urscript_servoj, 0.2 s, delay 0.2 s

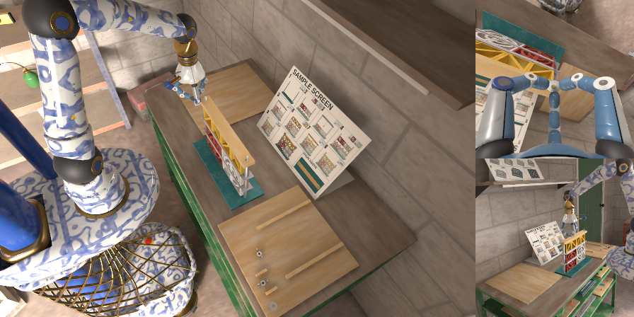R joints -49 17 -31 108 9 58 -69, 437 155 283, -1 -2 -100, 12 99 -2, 18, tips 0 -18 132, 14 8 132, -14 8 132. Torso joints 583. Base. Camera 202 -577 992, 28 51 -81, 88 -48 0
servoj([-0.8583, 0.2886, -0.5401, 1.8911, 0.1538, 1.0196, -1.1992])
rq_move(223)
set_thumb([0.000, -0.018, 0.132])
set_index([0.014, 0.008, 0.132])
set_middle([-0.014, 0.008, 0.132])
set_torso([0.583])
set_base([0.000, 0.000, 0.0000])

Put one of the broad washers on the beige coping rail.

servoj([-0.7807, 0.4367, -0.5034, 1.6839, 0.2243, 1.0850, -1.2473])
rq_move(250)
set_thumb([0.000, -0.016, 0.131])
set_index([0.010, 0.006, 0.130])
set_middle([-0.011, 0.006, 0.130])
